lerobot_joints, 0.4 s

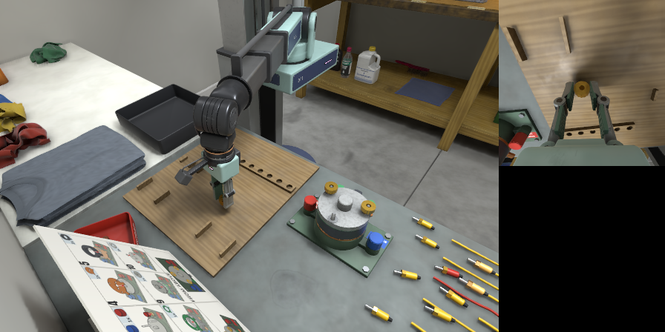R joints 65 94 148 148 -3 -91 -150, 370 -698 48, -2 -7 -100, -100 8 1, 27. Torso joints 546. Camera 762 -977 581, -53 51 -68, 73 68 -6
{"j1.pos": 64.6, "j2.pos": 94.4, "j3.pos": 148.0, "j4.pos": 148.0, "j5.pos": -2.7, "j6.pos": -91.0, "j7.pos": -150.1, "grip.pos": 28, "t1.pos": 546.4}

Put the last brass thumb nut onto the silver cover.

{"j1.pos": 60.5, "j2.pos": 92.6, "j3.pos": 105.2, "j4.pos": 105.2, "j5.pos": -17.5, "j6.pos": -68.8, "j7.pos": -142.8, "grip.pos": 22, "t1.pos": 546.4}
